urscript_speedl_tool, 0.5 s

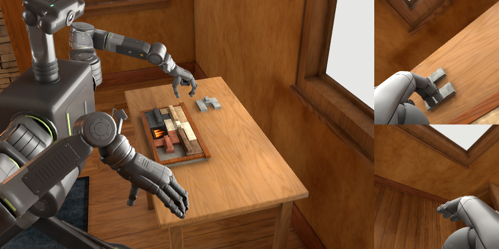R -94 614 645, 0 100 -1, 99 0 -16, 96, tips 15 -12 123, 21 106 124, 4 106 125, -13 107 122, -28 104 102. L -48 820 1529, -1 100 -1, -97 -1 -25, 42, tips 15 -19 124, 24 -75 125, 6 -75 125, -10 -40 64, -22 -39 59. Base. Camera 910, -2 54 84, 100 4 0

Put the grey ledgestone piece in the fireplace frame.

speedl(in_tool([0.001, 0.000, 0.000, 0.00, 0.00, 0.00]), a=5) # right
rq_move(0) # right
set_thumb([0.000, 0.000, 0.000]) # right
set_index([0.000, 0.000, 0.000]) # right
set_middle([0.000, 0.000, 0.000]) # right
set_ring([0.000, 0.000, 0.000]) # right
set_little([0.000, 0.000, 0.000]) # right
speedl(in_tool([-0.078, -0.197, 0.037, 0.02, -0.01, -0.01]), a=5) # left
rq_move(145) # left
set_thumb([0.000, 0.000, 0.000]) # left
set_index([0.000, 0.000, 0.000]) # left
set_middle([0.000, 0.000, 0.000]) # left
set_ring([0.000, 0.000, 0.003]) # left
set_little([0.000, 0.000, 0.000]) # left
set_base([0.000, 0.000, 0.000])
